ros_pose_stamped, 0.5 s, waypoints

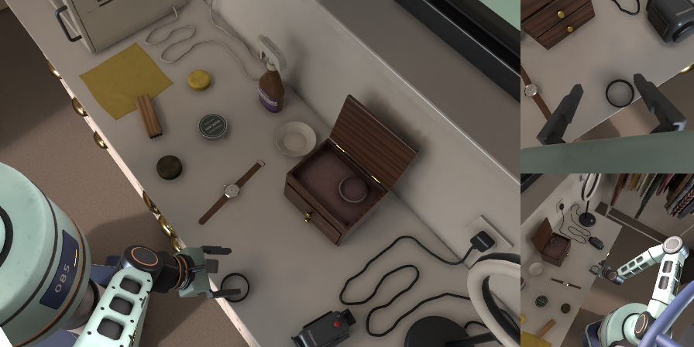R 492 52 93, 66 26 -70, 36 -93 0, 80. Camera 574 -168 1066, -4 43 -90, 99 12 1
pose: {position: {x: 0.4921, y: 0.0518, z: 0.0929}, orientation: {x: -0.907, y: -0.171, z: -0.378, w: 0.071}}
gripper: {position: 0.0800}

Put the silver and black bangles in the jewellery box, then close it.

pose: {position: {x: 0.4584, y: 0.0230, z: 0.0761}, orientation: {x: -0.912, y: -0.150, z: -0.377, w: 0.063}}
